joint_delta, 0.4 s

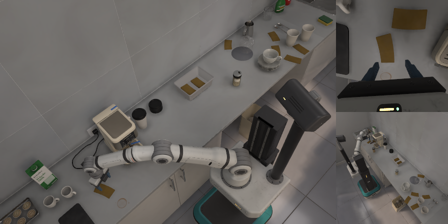R joints 40 61 46 0 74 28, 621 -466 96, -2 1 -100, -93 -37 1, 74. Torso joints 543. Base. Camera 647 333 1534, -33 -50 -80, -75 66 -11

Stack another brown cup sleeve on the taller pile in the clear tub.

R496599342505554486500 B500500500
